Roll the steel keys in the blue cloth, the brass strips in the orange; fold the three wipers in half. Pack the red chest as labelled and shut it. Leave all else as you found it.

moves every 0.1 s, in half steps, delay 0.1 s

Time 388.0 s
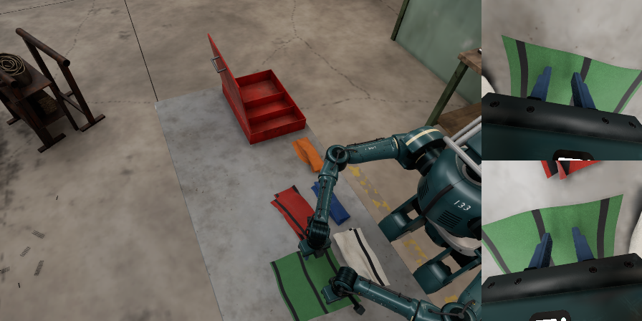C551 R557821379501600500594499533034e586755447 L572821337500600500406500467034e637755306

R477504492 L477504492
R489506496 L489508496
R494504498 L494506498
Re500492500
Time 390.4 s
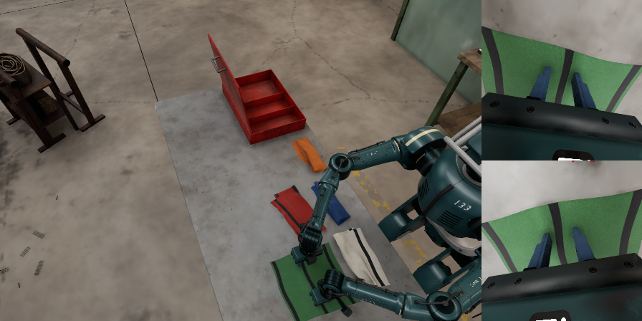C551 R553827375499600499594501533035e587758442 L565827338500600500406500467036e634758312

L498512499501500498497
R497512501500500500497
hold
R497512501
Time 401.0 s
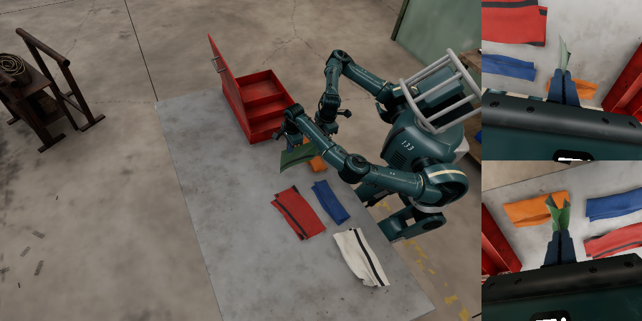C551 R582777497501600500534500406002e604728569 L544777484500600500466501594002e589734425

B500494495
hold
B501498500
B502496500
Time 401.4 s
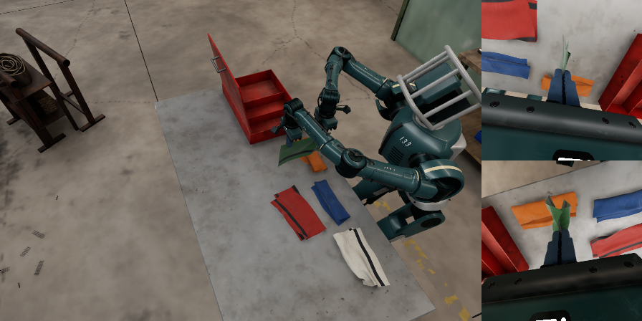C551 R582776500501600500534500406002e605728572 L545777486500600500467500594002e589734428

B502494500
B503492500
B504489500
B505487500
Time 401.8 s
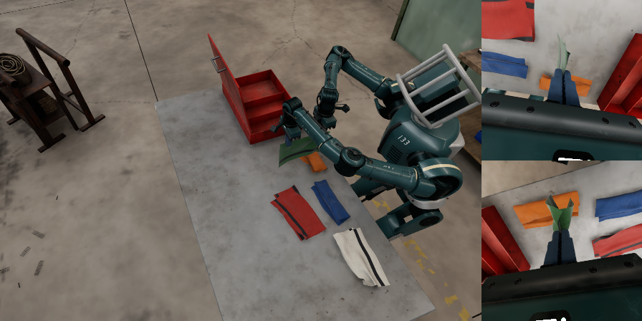C551 R581776503501600500534500406002e603728575 L544777489500600500467500594002e587734431

B505485500
B506483500
B507481500
B507479500
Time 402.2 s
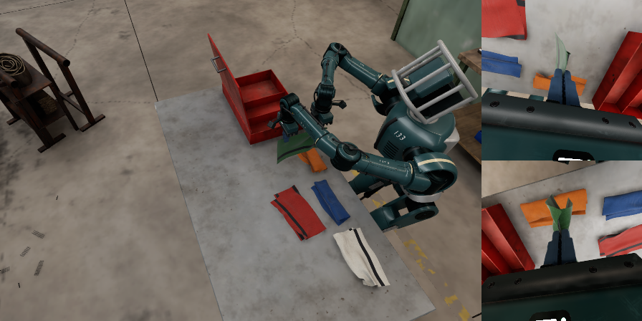C551 R579776510501600500534500406002e601728583 L541777496500600500467500594002e585734438

B508478500
B509476500
B510474500
B510472500
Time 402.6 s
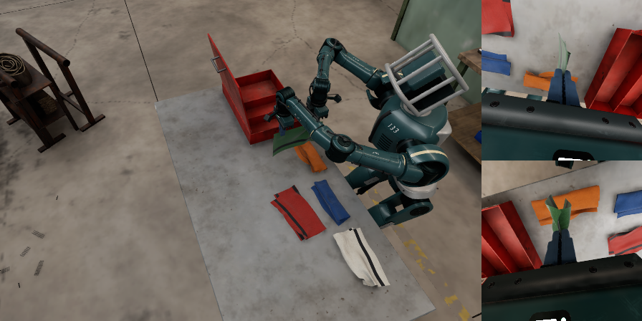C551 R575776520501600500534500406002e597728593 L537777506500600500467500594002e581734449

B510470500
B511469501
B512468501
B512466500
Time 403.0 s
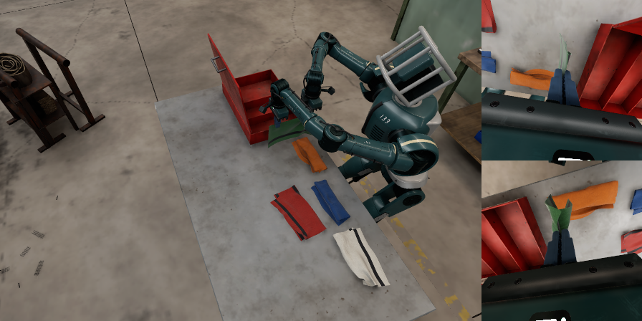C551 R570777535501600500534500406002e592728607 L532777522500600500466500594002e576734463

B512465500
B513464500
B513463500
B513463500
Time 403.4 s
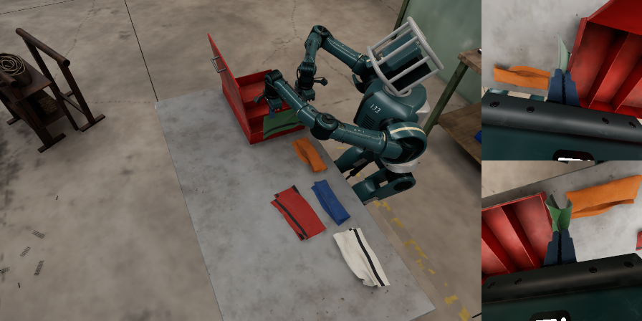C551 R564777551501600500534500406002e587728623 L526777538500600500466500594002e571734479

B514462500
B514461500
B514461500
B514461500
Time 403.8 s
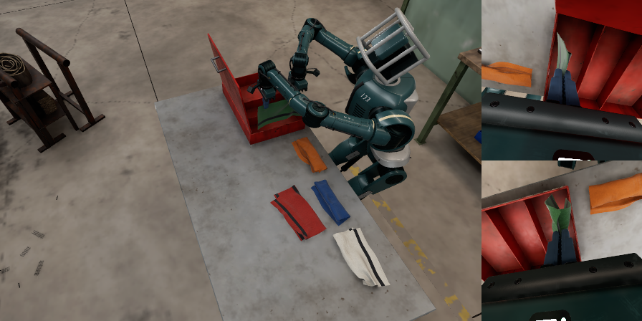C551 R558777568501600500534500406002e581728640 L520777555500600500466500594002e565734496

B514460501
B514460501
B514461500
B514461500
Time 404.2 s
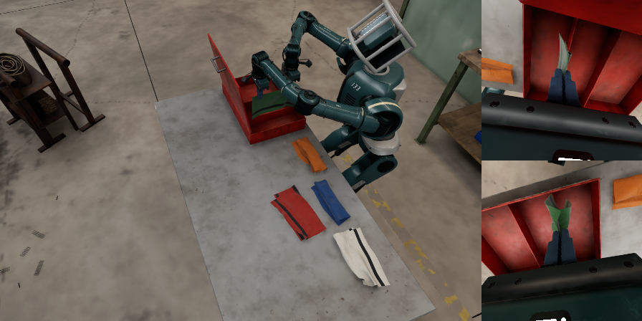C551 R553777584501600500534500406002e574728658 L515777570500600500466500594002e559734513

B514461500
B514461500
B514462500
B513463500
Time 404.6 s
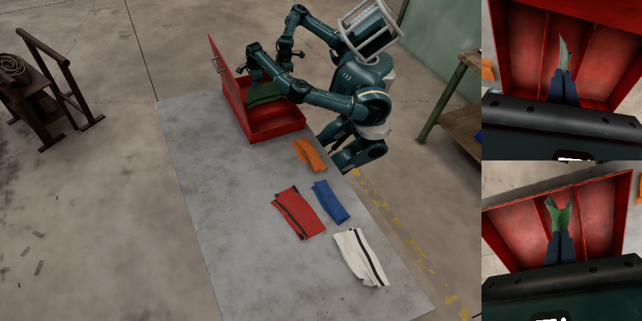C551 R546777603501600500534500406002e568728675 L508777590500600500466500594002e552734531

B513464500
B513464500
B512465501
B512467501
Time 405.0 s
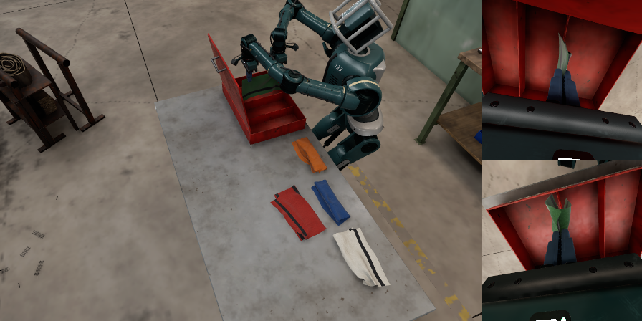C551 R540777619501600500534500406002e562728691 L503777605500600500466500594002e547734547

B511469500
B511470500
B510471500
B510472500
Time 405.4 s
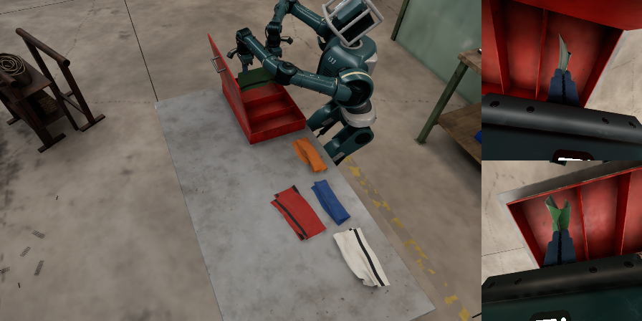C551 R536777632501600500534500406002e558728704 L498777619500600500466500594002e542734560

B509474500
B509476500
B508478500
B507480500
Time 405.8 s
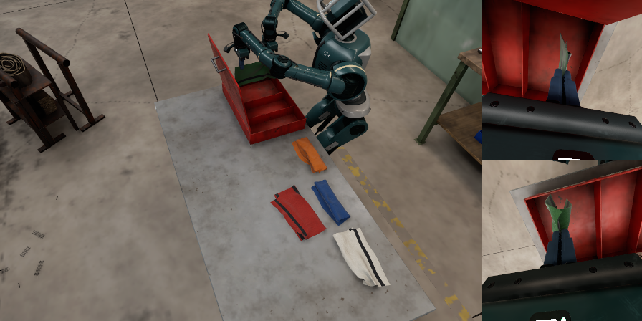C551 R532777643501600500534500406002e554728715 L494777630500600500466500594002e538734571

B506482500
B506484500
B505486500
B504488500
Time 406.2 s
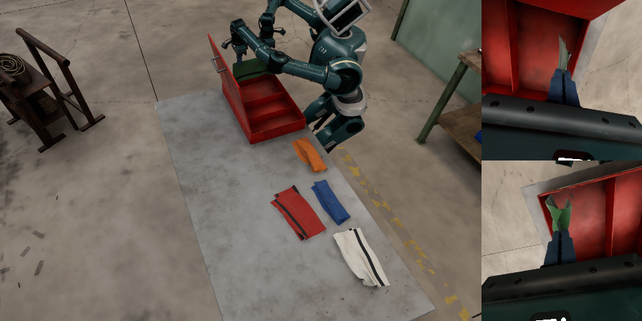C551 R529777650501600500534500406002e551728722 L492777636500600500466500594002e536734578

B503491500
B503493500
B502495500
B501497500
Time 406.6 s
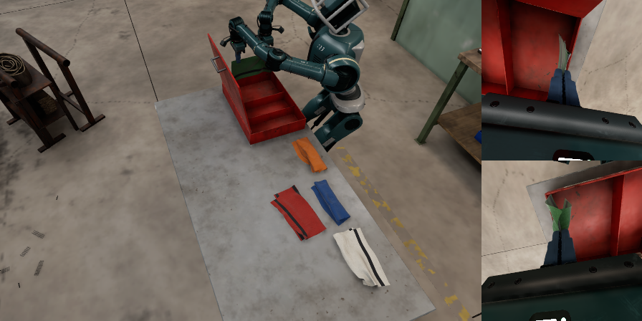C551 R528777654501600500534500406002e550728726 L490777640500600500466500594002e535734582

hold
hold
hold
hold
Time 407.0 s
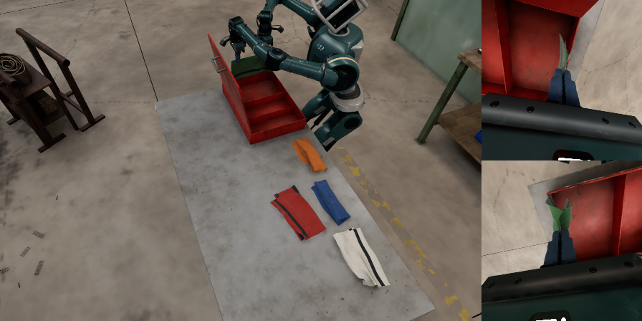C551 R528777654501600500534500406002e550728726 L490777641500600500466500594002e535734582

hold
hold
hold
hold
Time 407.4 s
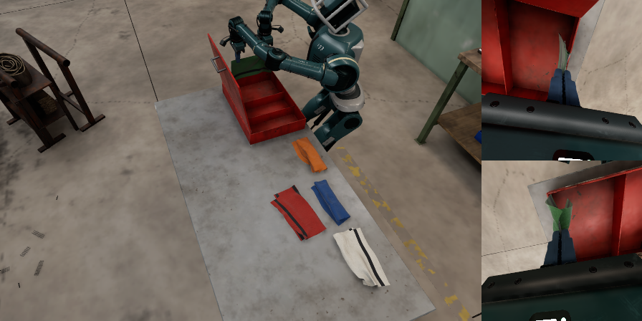C551 R528777654501600500534500406002e550728726 L490777641500600500466500594002e535734582

hold
hold
hold
hold
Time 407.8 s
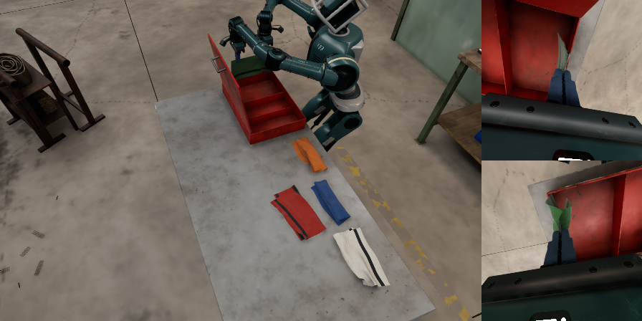C551 R528777654501600500534500406002e550728726 L490777641500600500466500594002e535734582

hold
hold
R498504494 L498504494
R496510486 L496510488
R496518486500502502500 L496516486500502500500
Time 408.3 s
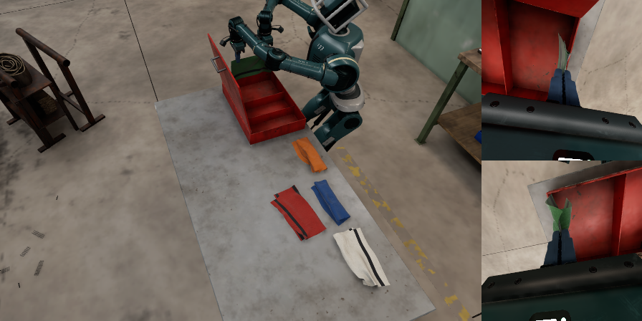C551 R527778653501600500534500406002e549728725 L490778639500600500466500594002e534734580

R498522490 L498522490
R500532496 L500532496
R500544500 L500544500
R502554502 L500554500
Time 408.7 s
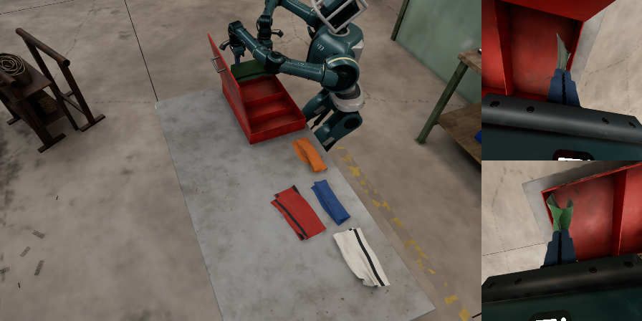C551 R527783651500600500533500406002e548731724 L490783638500600500467500594002e533738578

R502560500 L500558500
R502554500 L500554500
R502544500 L502544500
R502530500 L502530500
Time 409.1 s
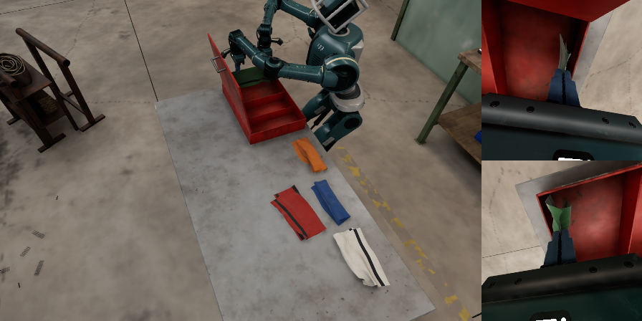C551 R527795652500600500533500406002e546737725 L490795638500600500467500594002e532745577

R502516498e498500498 L502518500e502502496
R502510498 L502512498
R502508496 L502508496502500500500
R504510494502500500500 L504508494504500502500
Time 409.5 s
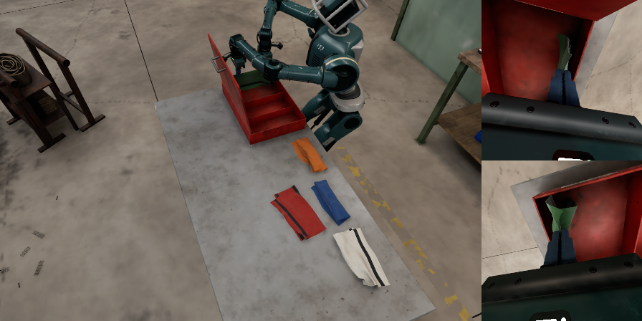C551 R528799651500600500533500406002e546738724 L490800638500600500467500594002e532746576

R504510492506500502500 L504508492504500502500
R506510488506500502500 L506510486506500502500
R506510484506500502500 L506510484506500502500
R508508480506500502500 L508508478506500500500
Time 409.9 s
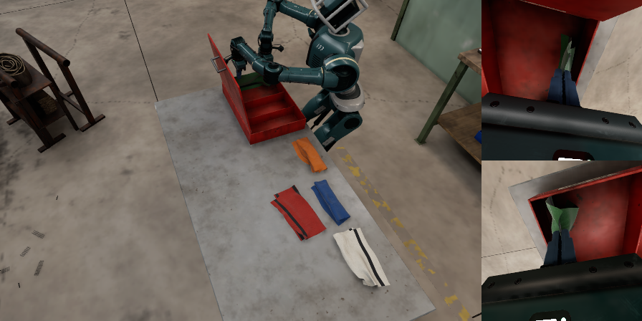C551 R529802648498600504533504406002e543738720 L491802635498600504467496594002e532747569

R508506478506500502500 L508508478506502500500
R504504486 L504504486
hold
R500500500 L502500502
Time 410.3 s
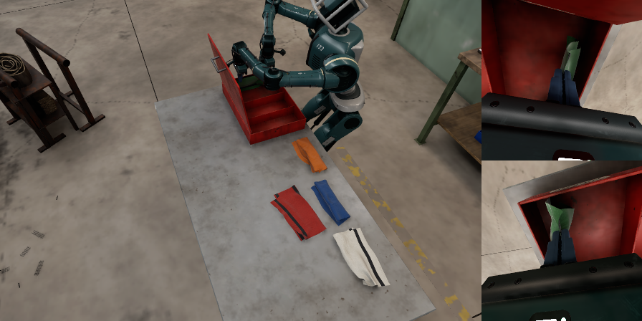C551 R530803645497600507533507406002e541738716 L492803632498600507467493594002e531748564

hold
hold
hold
hold
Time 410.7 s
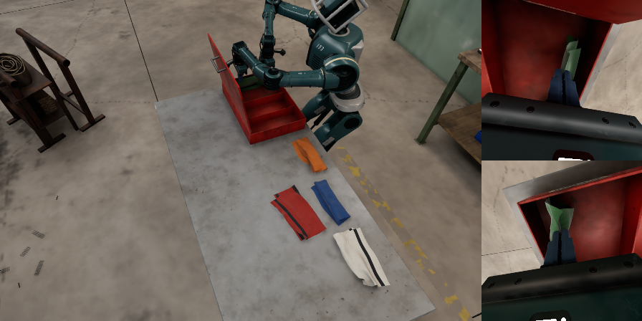C551 R530803645498600507533507406002e541738716 L492803632498600507467493594002e531748564

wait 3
R504502492504500502500 L502502492504500502500
R506504484508500502500 L506504484508500504500
R508506480508500502500 L506506478510500504500
R508510480508500504500 L506510478508500502500
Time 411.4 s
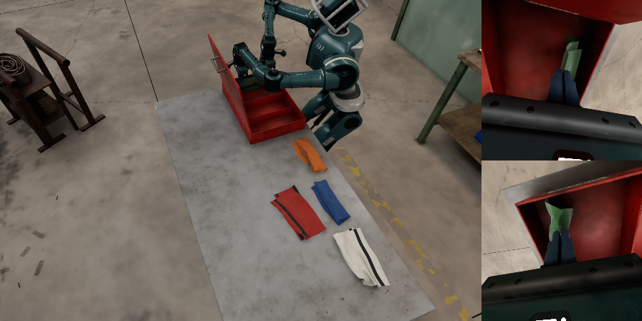C551 R531803643496599510533511406002e539737711 L493803630496599510467489594002e532749558

R508512480508500504500 L508512480508500502500
R508512480510500502500 L508512480508500502500
R508514480512500504500 L508514480512500504500
R508518480512500506500 L510518480514500504500
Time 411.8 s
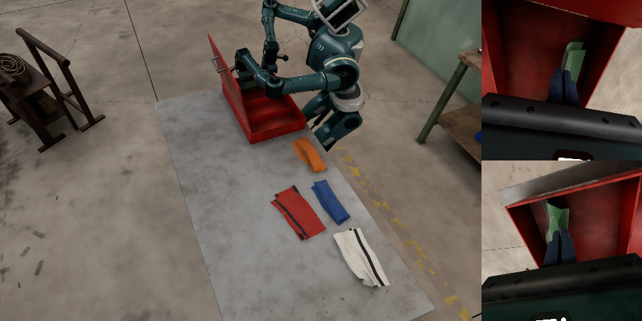C551 R533806638493598519533520408002e536737702 L495806625494598518468481593002e534752549

R508522480514500504500 L510522480514500504500
R508524480514500504500 L510524480514500504500
R508524480514500506500 L508524480514500506500e518516454
R508524482514500506500 L508522482514500506500e518514458
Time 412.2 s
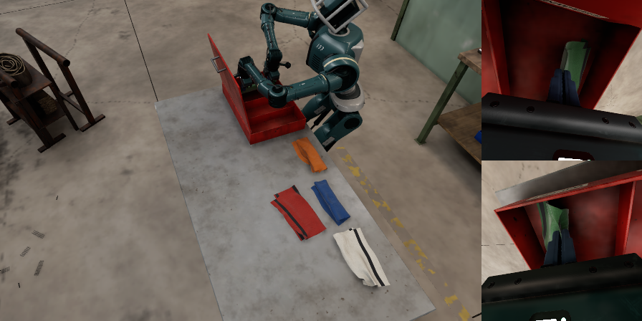C551 R535811634490596527532529410002e533739690 L497811621491596527468471590002e537757538

R508522484512500504500e496504452 L506522484514500504500
R506520486510500504500 L506522486512500504500
R506520486510500504500 L506520486510500504500
R506520488510500504500 L504520486510500502500
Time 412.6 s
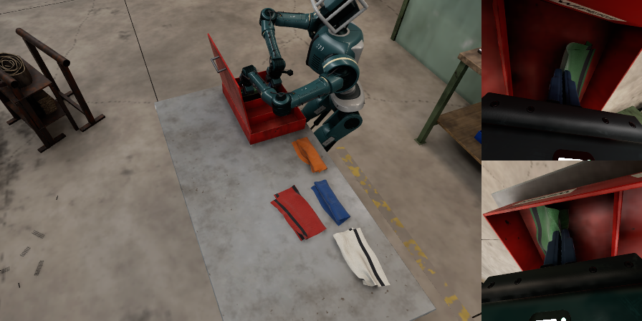C551 R536816630487592537530540413002e532741680 L499816617487592537470461587002e541760531

R504518488510500504500 L504520488510500502500
R504518490508500502500 L504520488512500502500
R502518490508500502500 L502520488510500500500
R502514490508500502500 L502518490510500498500
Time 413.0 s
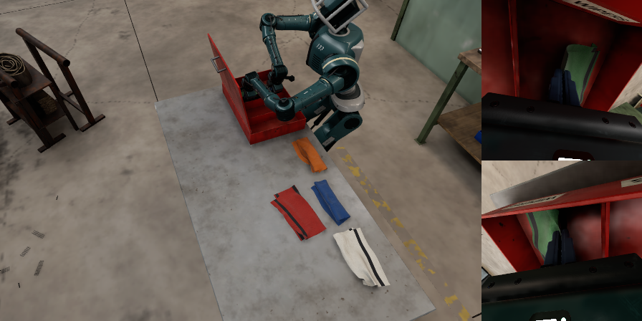C551 R537820628485589543529545416002e533743673 L500820615483589541472455585002e544763526

R502514492506500502500 L502518490512500498500
R502512494506500502500 L502516490512500496500
R500508496
L498508496
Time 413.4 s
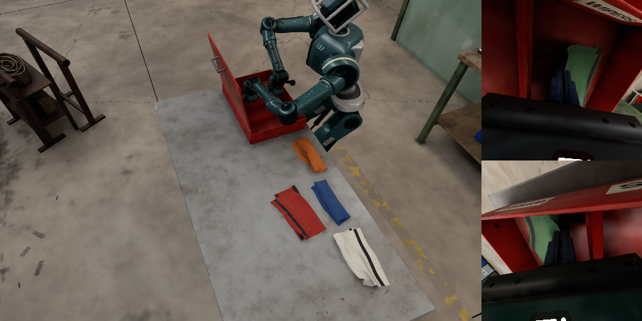C551 R538823627483587547528550418002e533745668 L500822614481587545473451583002e546765524

hold
hold
R498492506498500500518 L498498506504500494518
R496484512496500498500 L496490512500500492500
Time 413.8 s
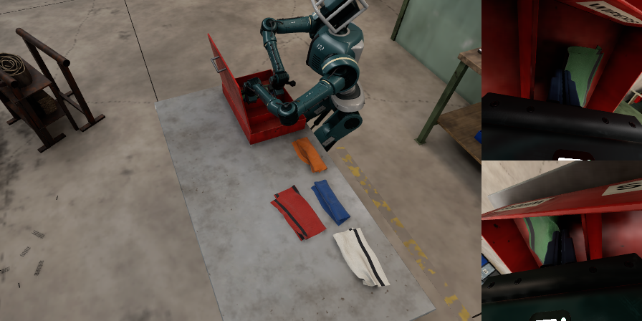C551 R538822627483587547528550418008e533745669 L500822614481587545472451583006e546766524

R498480508492500496500 L498480510496502492500
R502478502486500496500 L500474502490504490500
R506472498484500496500 L504470498486502490500
R506466498484500494500 L506464500484502492500
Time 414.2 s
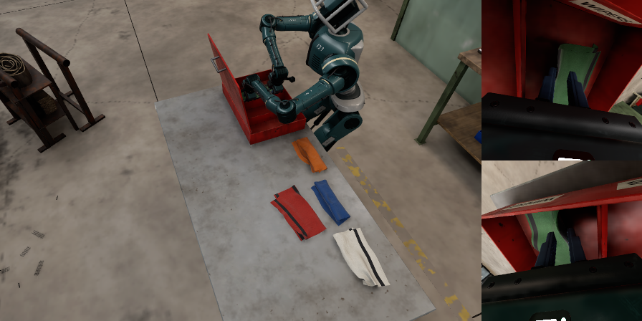C551 R538817628486591539530541414020e532742677 L500817614485591539469458586020e543762527

R504458502480500492500 L504456506478502492500
R502448508474500490500 L500446512472502490500
R502438514470500490500e510474586 L500436516470500488500e466440566
R502430520470498488500e518472590 L500430514470498488500
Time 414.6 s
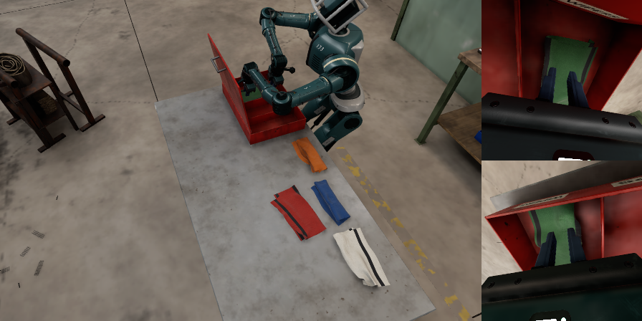C551 R539807629491597523532525409020e534737692 L501807616491597524468475591020e537752538

R502428522476490490500 L504428506476490490500
R504426524482482492500 L508426500480482492500
R506422524484478492500 L510422492482478492500
R506426524486480492500 L512426492484480494500
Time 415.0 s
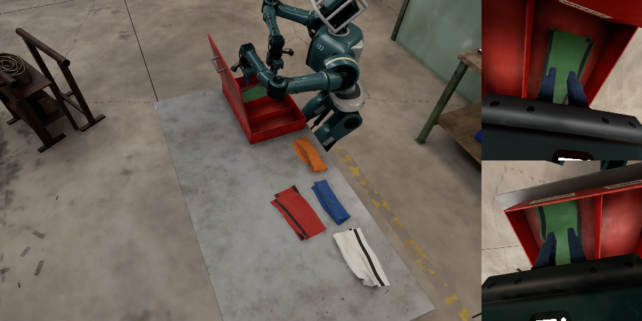C551 R540789635498600504544504410020e539732708 L502789617498600504456495590020e534740547

R504456516492488496500 L508456494490488496500e502468512
R502486506498496498500 L502486498e502484504
hold
hold
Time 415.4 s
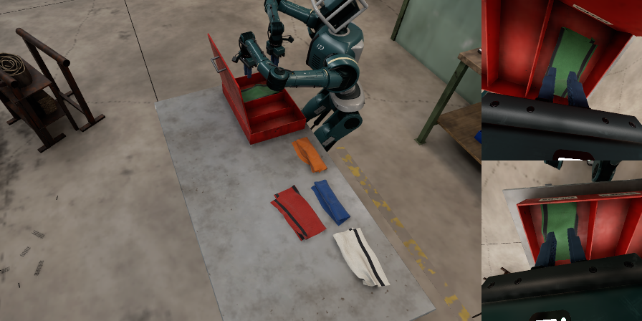C551 R540783637500600500549500413020e541731713 L503783616500600500451500587020e535736549

hold
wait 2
B499502500
B498505500
R500500498 B498507500
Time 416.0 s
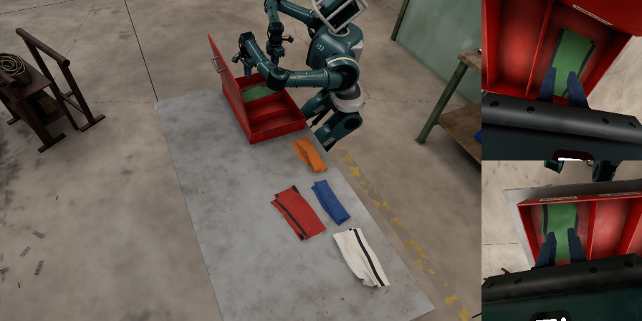C551 R541783636500600500549500413020e541731711 L503783615500600500451500587020e535736548

B497509500
B496511500
B495514500
B494516500
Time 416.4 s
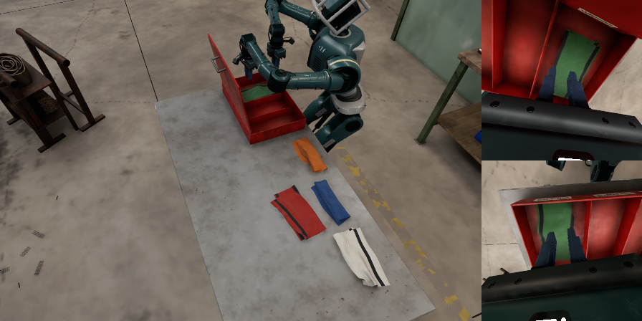C551 R542783632500600500549500413020e543731706 L505783611500600500451500587020e537736543

B494518500
B493520500
B492522500
B492524500
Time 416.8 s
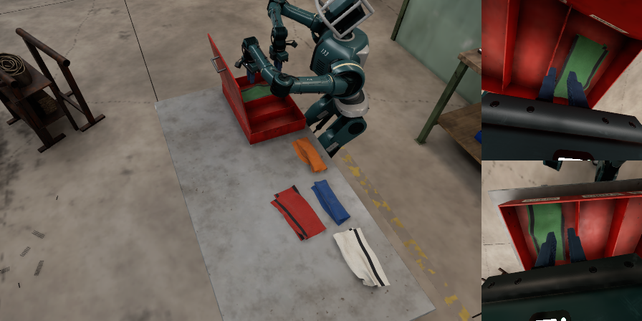C551 R545783622500600500549500413020e546731698 L508783601500600500451500587020e540736534

B491525500
B490527500
B490529500
B490531499
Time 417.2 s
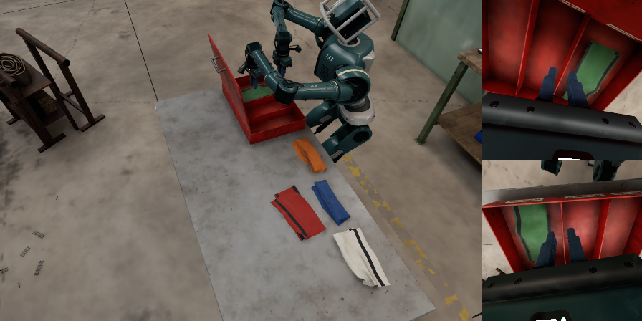C551 R549783612500600500549500413020e550731686 L512783591500600500451500587020e544736522

B489532499
B488533500
B487534500
B487535500
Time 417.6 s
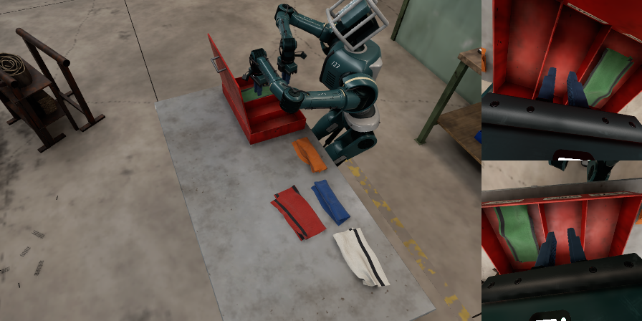C551 R555783596500600500549500413020e555731671 L517783575500600500452500587020e549736508

B487536500
B487538500
B487538500
B487539500
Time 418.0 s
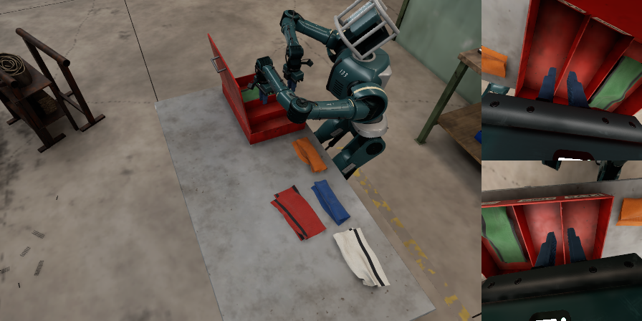C551 R560783581500600500549500413020e561731655 L522783561500600500452500587020e555736491

B486539500
B486539500
B486539500
B486540499
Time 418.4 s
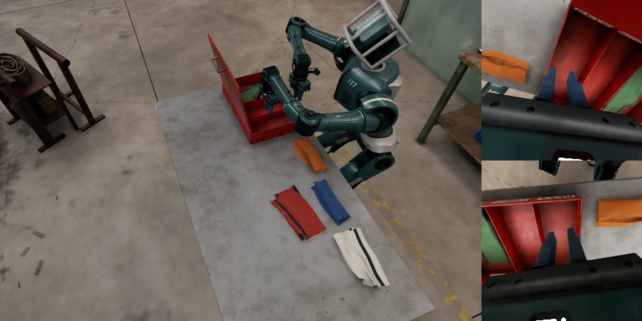C551 R566783564500600500549500413020e567731637 L529783543500600500452500587020e561736474

B486540499
B486540500
B486539500
B487538500
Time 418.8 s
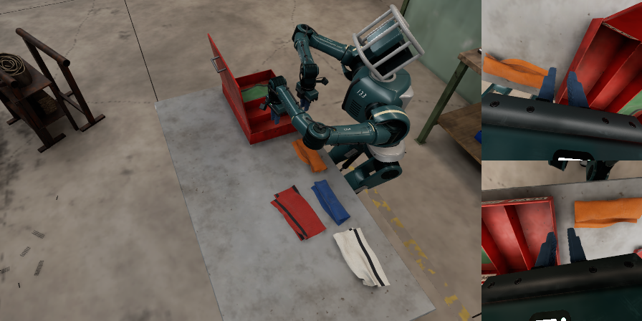C551 R572783546500600500549500413020e573731620 L535783525500600500452500588020e567736456

B487537500
B487537500
B487536500
B487536500
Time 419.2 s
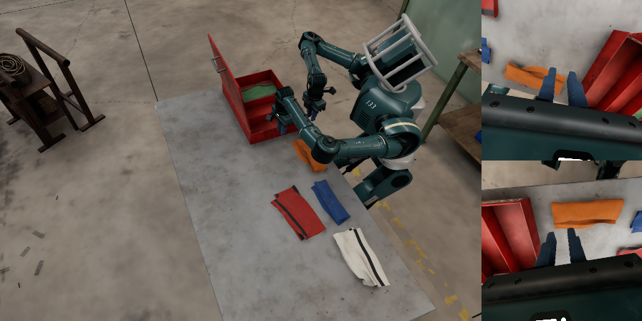C551 R578783528500600500549500413020e579731603 L541783507500600500452500588020e572736440

B488534500
B489533500
B489531499
B489530499
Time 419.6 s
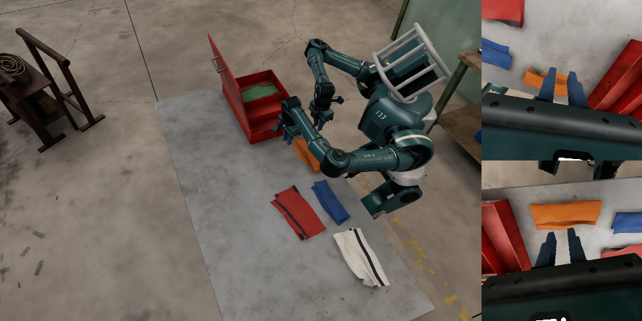C551 R583783513500600500549500413020e584731588 L546783492500600500452500588020e577736425

B490528500
B491527500
B491525500
B492523500
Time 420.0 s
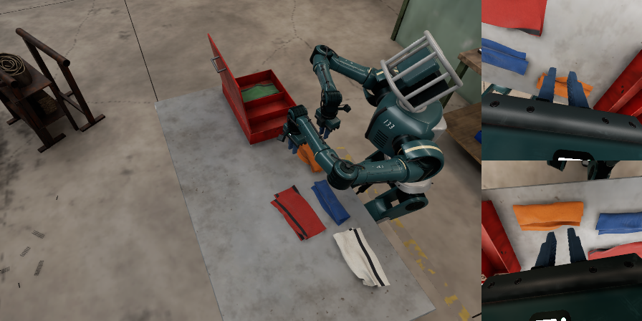C551 R587783502500600500549500413020e588731576 L550783482500600500452500588020e581736413

B493521500
B493519500
B494517500
B495515500
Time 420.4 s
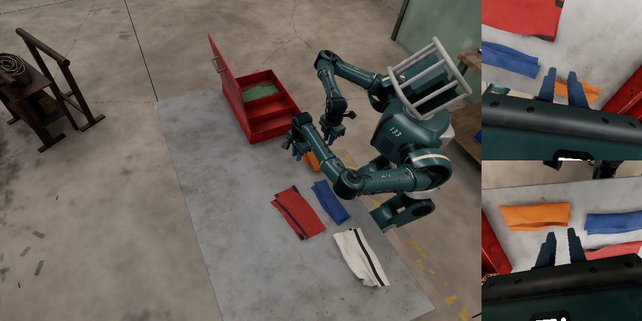C551 R590783492500600500549500413020e591731568 L553783472500600500452500588020e584736404

B496513500
B496510500
B497508500
B498506500
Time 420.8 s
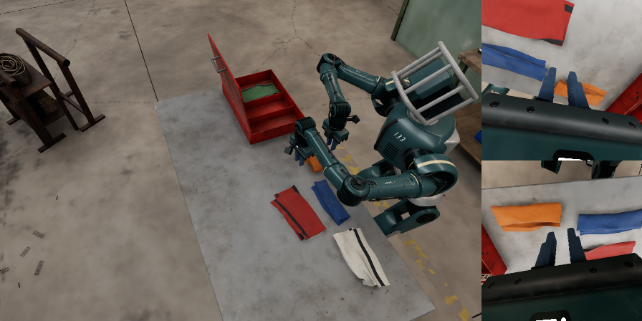C551 R592783488500600500549500413020e593731563 L555783467500600500452500588020e586736400

B499504500
hold
B499503502
B499507506
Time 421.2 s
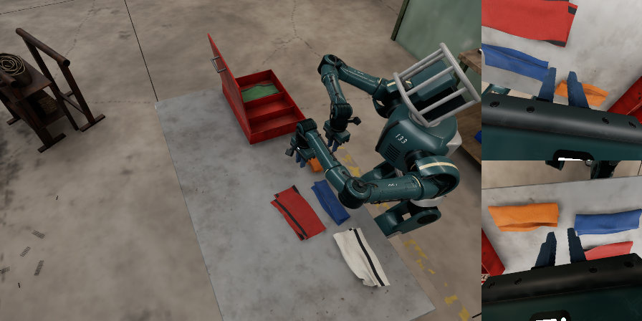C551 R592783486500600500549500413020e593731561 L555783466500600500452500588020e587736398

B498512510
B498516513
B497521517
B496525521
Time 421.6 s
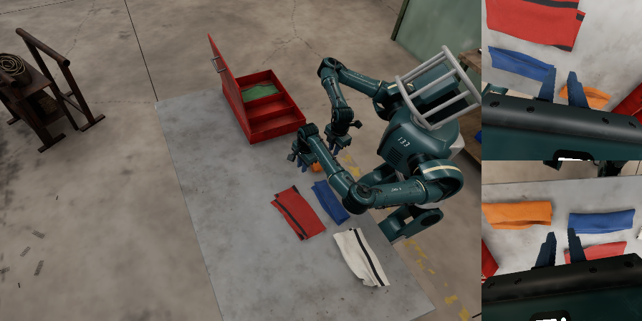C551 R593783476500600500552500415020e591731551 L556783454500600500448500586020e591736388

B495528524
B495531526
B495533527
B495535529
